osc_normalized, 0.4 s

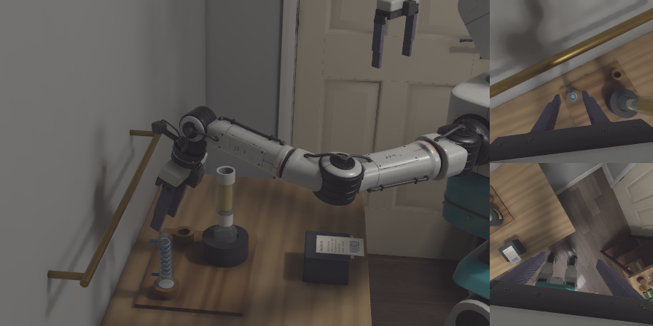R 434 -74 424, 0 0 -100, 0 -100 0, 128. L 486 680 218, 32 12 -94, 34 -94 0, 54. Camera -648 1602 1100, 62 -64 -46, -71 -70 2

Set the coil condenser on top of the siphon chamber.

[0.000, 0.000, 0.000, 0.000, 0.000, 0.000, -1.00, -0.001, 0.002, -0.124, 0.000, 0.000, 0.000, 0.15]
